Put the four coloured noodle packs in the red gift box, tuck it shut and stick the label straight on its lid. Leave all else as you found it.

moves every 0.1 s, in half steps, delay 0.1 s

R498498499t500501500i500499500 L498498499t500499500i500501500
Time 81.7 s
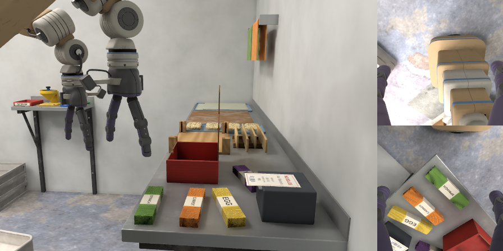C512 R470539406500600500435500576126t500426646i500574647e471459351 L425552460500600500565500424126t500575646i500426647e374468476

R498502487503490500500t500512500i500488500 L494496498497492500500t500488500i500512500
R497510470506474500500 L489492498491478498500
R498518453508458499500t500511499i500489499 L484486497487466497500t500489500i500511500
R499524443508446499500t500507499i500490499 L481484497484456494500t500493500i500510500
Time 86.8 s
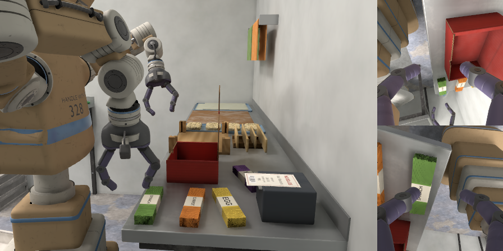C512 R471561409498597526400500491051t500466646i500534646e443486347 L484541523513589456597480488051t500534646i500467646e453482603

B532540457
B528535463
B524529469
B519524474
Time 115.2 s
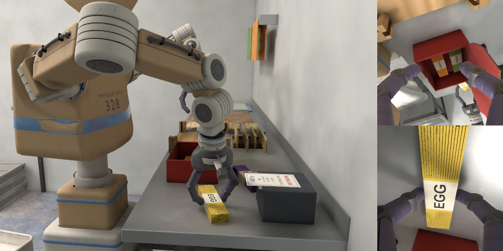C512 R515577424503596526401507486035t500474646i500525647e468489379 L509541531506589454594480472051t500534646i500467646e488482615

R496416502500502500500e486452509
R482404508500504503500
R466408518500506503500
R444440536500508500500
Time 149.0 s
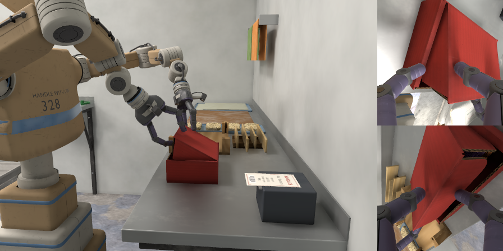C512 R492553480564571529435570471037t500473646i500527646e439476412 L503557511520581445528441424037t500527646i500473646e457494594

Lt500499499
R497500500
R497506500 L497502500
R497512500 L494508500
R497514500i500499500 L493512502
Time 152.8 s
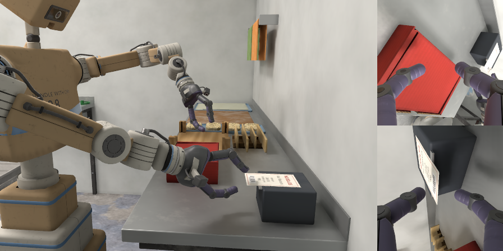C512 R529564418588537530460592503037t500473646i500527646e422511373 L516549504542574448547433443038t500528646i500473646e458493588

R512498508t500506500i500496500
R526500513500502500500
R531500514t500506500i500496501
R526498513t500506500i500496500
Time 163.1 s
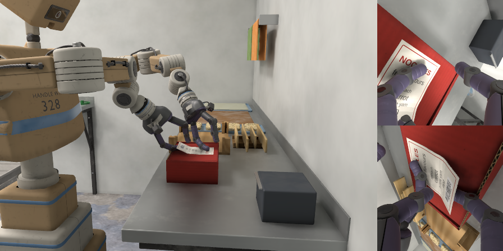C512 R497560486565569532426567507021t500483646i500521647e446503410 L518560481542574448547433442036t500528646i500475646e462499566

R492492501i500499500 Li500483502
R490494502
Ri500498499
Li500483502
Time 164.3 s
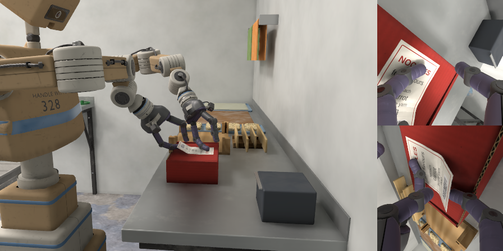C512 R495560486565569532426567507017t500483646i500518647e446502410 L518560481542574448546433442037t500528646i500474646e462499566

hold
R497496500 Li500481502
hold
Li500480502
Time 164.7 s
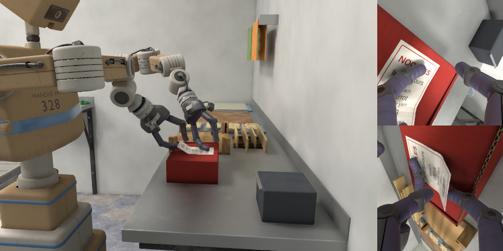C512 R495560486565569532426567507016t500483646i500516646e446502410 L518560481542574448546433442037t500528646i500474646e462499566

hold
hold
R485494502t500488500i500512500e497492503
R470490503e502488504
R463486497500500497500e500484500 Li500480502
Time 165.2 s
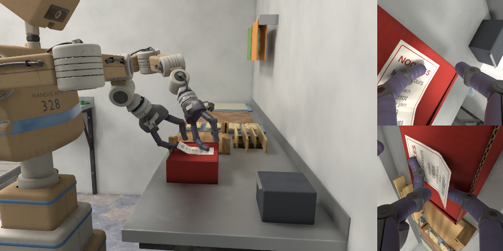C512 R492559486565568532426567507032t500475646i500523647e446500411 L518560481542574448546433442038t500528646i500474646e462499566

R465484485
R474478453499500492500 Li500479502
R485472426499500486500 L493508502
R490470411498500485500 L483508504
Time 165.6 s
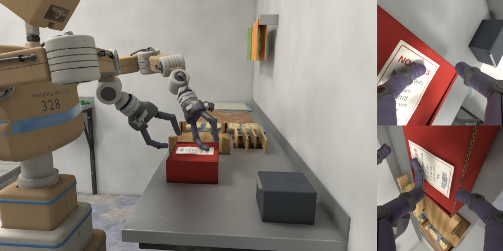C512 R487555477570564532431572507040t500471646i500528646e443498402 L518560481542574448546433442038t500528646i500474646e462499566

R491468407496500483500 L469508505502500501500
R493466408497500482500 L462508507
R493468411497500482500 L459508507
R494472425498500485500 L461508505
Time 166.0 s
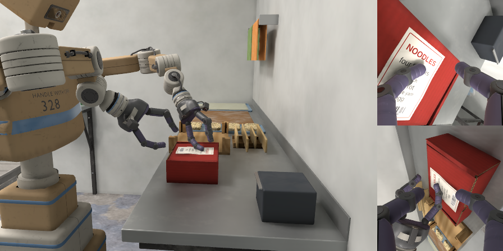C512 R486548457577555531440580505040t500471646i500528646e431500382 L512560482543574448546433442038t500528646i500474646e462499569

R495478442498500490500 L459510507i500478503e501498508
R495488469500500494500 L461510508
R498494490 L462508509
L461510508i500478502
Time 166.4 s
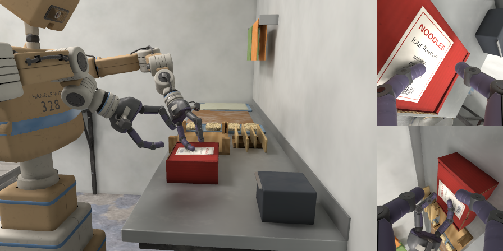C512 R486545449580551531445583505040t500471646i500528646e422503373 L505560483543574448546433442038t500528646i500473647e462497572

L462510507
L462510507
L462508507
L473502506
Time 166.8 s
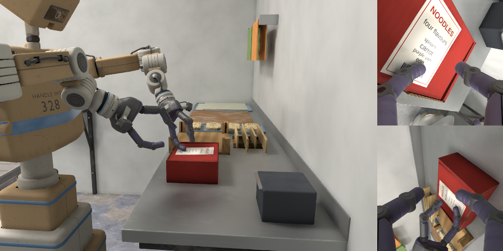C512 R486546449580551531445583505040t500471646i500528646e422503373 L498560483543574448546433442038t500528646i500473647e462497573

L486490507
R497496503 L492464515i500480501
L498440530i500485500
L504434562i500500499
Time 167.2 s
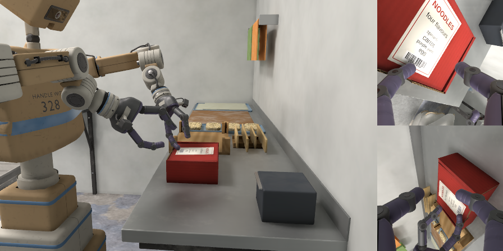C512 R486545449580552531445583505040t500471646i500528646e422503373 L497553486542575448547433442057t500528646i500455649e461493576

L507448592i500515498
L508458606i500518498
L508462606
L506466593
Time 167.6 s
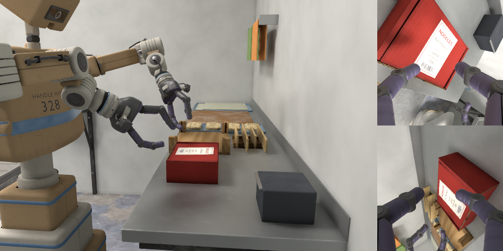C512 R486545449580552531445583505040t500471646i500528646e422503373 L499544506542574448547433442041t500528646i500470647e455489595

L505474573i500503500e471492557
L503484540
hold
hold
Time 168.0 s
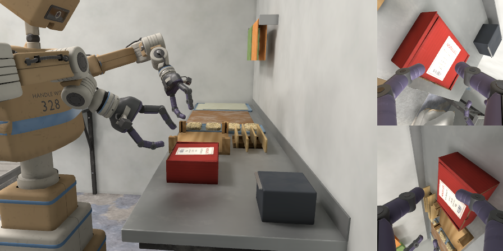C512 R486545449580552531445583505040t500471646i500528646e422503373 L500541516542574448547433442039t500528646i500473647e451488603

hold
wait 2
L497496500
R497498503
hold
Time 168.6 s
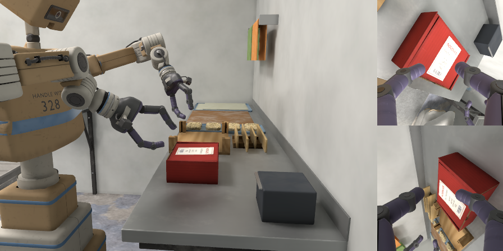C512 R486545449580551531445583505040t500471646i500528646e422503373 L499541516542575448547433442038t500528646i500473647e451488603

hold
R496496502
hold
hold
hold
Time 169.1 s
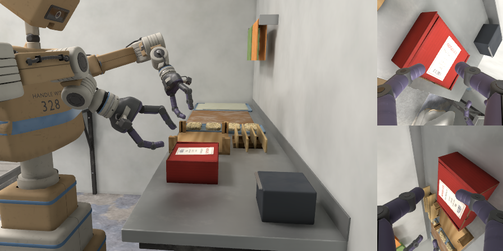C512 R486545450580552531445583505040t500471646i500528646e423503373 L499541516542575448547433442038t500528646i500473647e451488603

hold
hold
hold
hold
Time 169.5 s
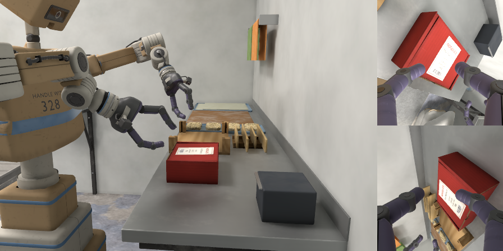C512 R486545450580552531445583505040t500471646i500528646e423503373 L499541516542575448547433442038t500528646i500473647e451488603

hold
hold
hold
hold
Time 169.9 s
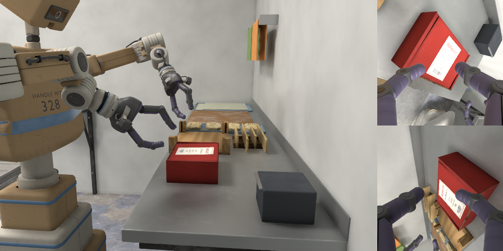C512 R486545450580552531445583505040t500471646i500528646e423503373 L499541516542575448547433442038t500528646i500473647e451488603

done
